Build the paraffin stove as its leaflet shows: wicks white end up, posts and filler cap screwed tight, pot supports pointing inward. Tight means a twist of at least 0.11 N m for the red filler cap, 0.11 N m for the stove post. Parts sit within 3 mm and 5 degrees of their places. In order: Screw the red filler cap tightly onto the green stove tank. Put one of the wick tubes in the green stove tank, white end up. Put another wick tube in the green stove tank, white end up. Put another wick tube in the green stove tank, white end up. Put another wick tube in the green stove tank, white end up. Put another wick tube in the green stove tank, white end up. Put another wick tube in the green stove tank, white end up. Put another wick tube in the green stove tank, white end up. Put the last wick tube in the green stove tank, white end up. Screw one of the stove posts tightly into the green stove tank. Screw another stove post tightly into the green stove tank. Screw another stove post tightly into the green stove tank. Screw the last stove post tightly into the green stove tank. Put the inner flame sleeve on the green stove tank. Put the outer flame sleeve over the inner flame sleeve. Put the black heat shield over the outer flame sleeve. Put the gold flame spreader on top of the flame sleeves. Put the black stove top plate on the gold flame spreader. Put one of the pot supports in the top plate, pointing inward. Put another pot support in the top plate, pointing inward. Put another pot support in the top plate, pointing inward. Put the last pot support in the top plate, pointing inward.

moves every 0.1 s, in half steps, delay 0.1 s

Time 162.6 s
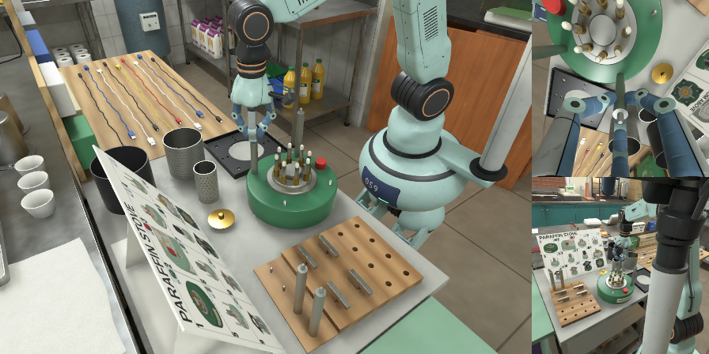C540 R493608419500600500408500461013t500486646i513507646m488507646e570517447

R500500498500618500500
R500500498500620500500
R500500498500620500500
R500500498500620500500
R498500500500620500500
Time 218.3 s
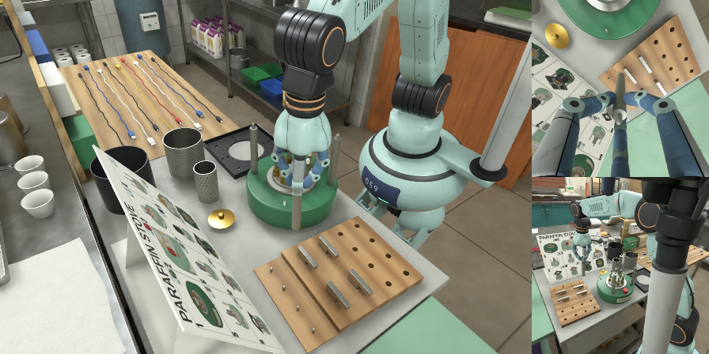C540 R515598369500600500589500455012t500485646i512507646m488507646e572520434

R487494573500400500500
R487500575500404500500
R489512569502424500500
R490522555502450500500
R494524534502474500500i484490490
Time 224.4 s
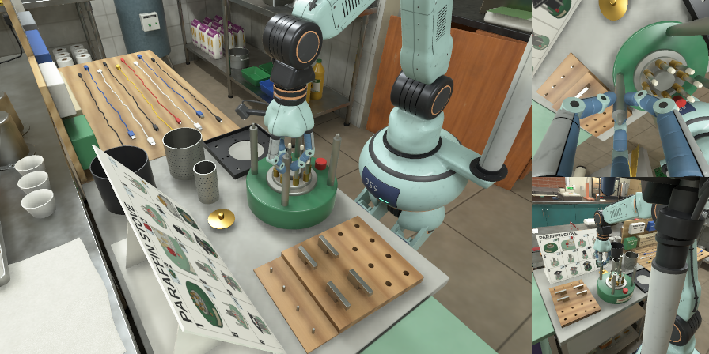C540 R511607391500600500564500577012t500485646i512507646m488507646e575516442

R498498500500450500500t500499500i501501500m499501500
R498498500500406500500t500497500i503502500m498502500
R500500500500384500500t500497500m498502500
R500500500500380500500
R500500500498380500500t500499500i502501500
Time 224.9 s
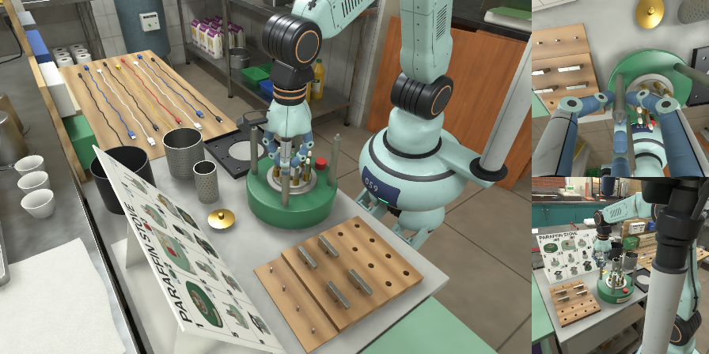C540 R511607391500600500488500599020t500482646i514509646m485509646e575516442

R500500500498382500500t500499500m499501500
R500500500500382500500i502500500
R500500500500380500500t500499500m499501500
R500500500500380500500
R500500500500378500500
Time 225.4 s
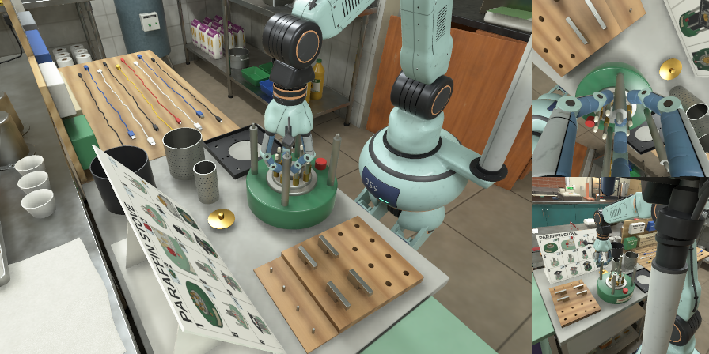C540 R511607391500600500410500543023t500481646i516509646m484510646e575516442

R500500500500382500500
R500500500500382500500
R500500500500380498500
R500500500500380498500
R500500500498378500500
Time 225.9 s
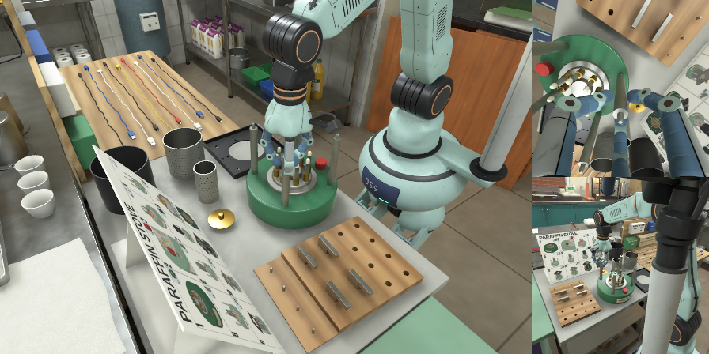C540 R511607391500600500429500430023t500480646i517509646m483510646e575517442

R500500500498378500500
R500500500500380500500
R500500500500382500500
R500500500500380500500
R500500500500382500500
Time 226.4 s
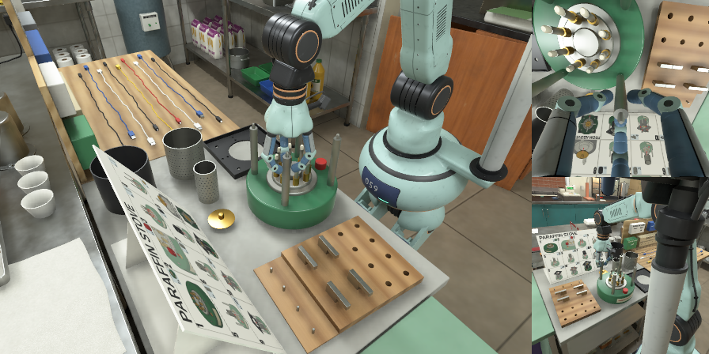C540 R511607391500600500522500402023t500480646i517509646m483510646e575516442

R500500500500380500500
R500500500500390500500t500505500i497498500m504497500
R500500500500432500500
R500500500500474500500t500505500
Rt500505500i497498500
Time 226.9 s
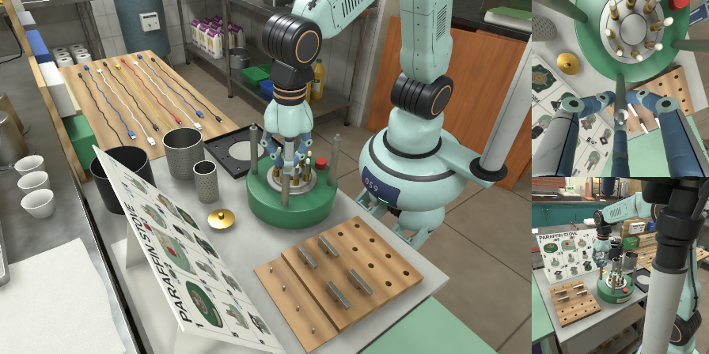C540 R511607391500600500589500455016t500485647i514508646m486508647e575517442

Rt500501500i500501500
Rt500504498i495497498m507496497
Rt500507496i490494495m512494494
Rt500509495i489493494m513493493
R500500500500508500500
R500500500500550500500t500506497i492495496m509495495
R500500500500594500500i492496496
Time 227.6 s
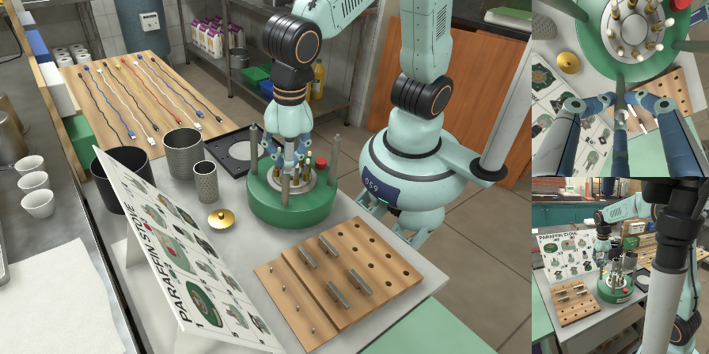C540 R511607391500600500588500452013t500486646i513507646m487507646e575517442

R500500500500618500500t500507497i491496495m509494495
R500500500500620500500t500508496i489496494m510493494
R500500500500620500500t500509495i488495493m511492493
R500500500500620500500t500510495i487495493m512492493
R500500500502622500500
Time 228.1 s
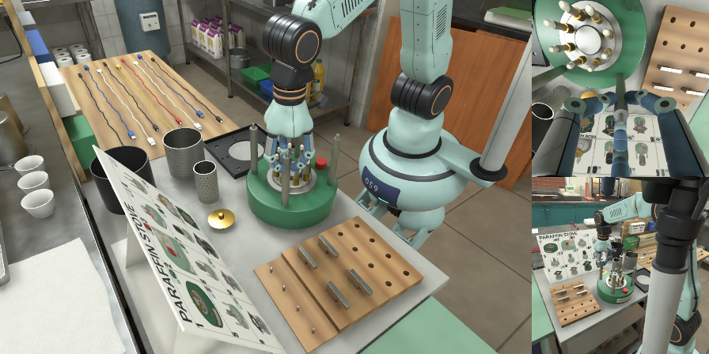C540 R511607391500600500496500400013t500486646i514507645m488507646e575516442

R500500500502622500500
R498500500500618500500
R498500500500620500500
R498500500500622500500
R498500500500620500500
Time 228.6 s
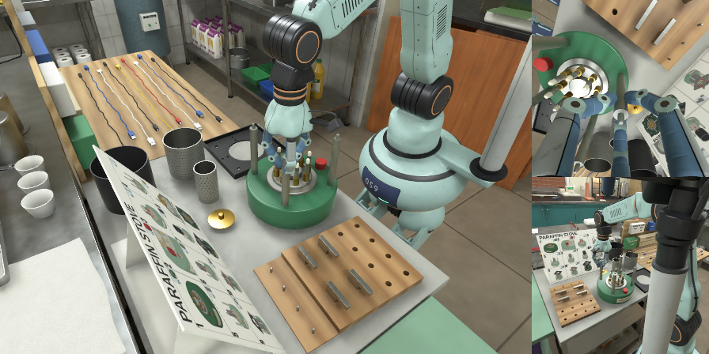C540 R511607391500600500408500461013t500486646i513507645m488507646e575517442

R498500500500620500500
R498500500500618500500
R498500500502620500500
R498500500502622500500
R498500500500622500500
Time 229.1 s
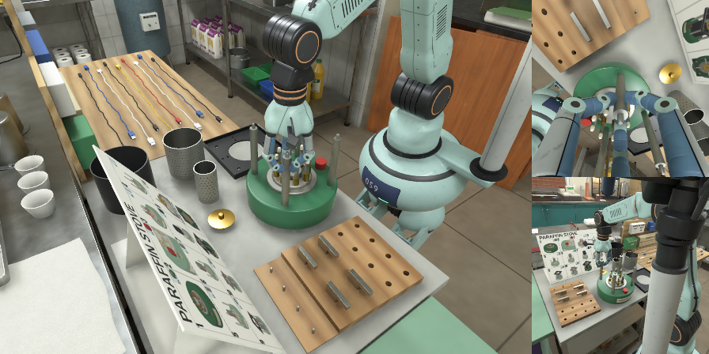C540 R511608391500600500418500557013t500486646i513507645m488507646e575517442

R498500502500622502500
R498500502502620500500
R498500502502620500500
R498500502500620500500
R500500502500612500500
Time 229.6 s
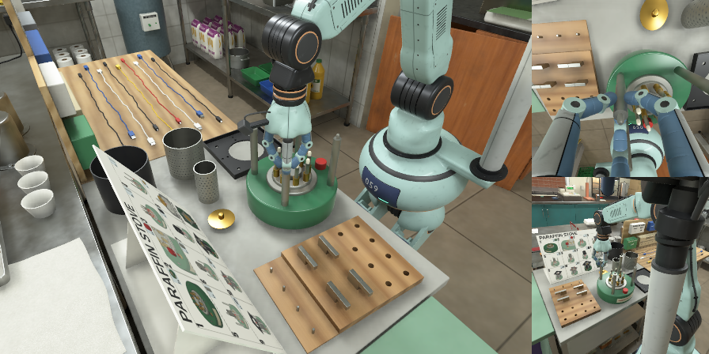C540 R511608390500600500516500599013t500486646i513507645m487507646e575517442

R500500502502570500500
R500500502502526500500
hold
hold
Rt500507497i491497496m509494495
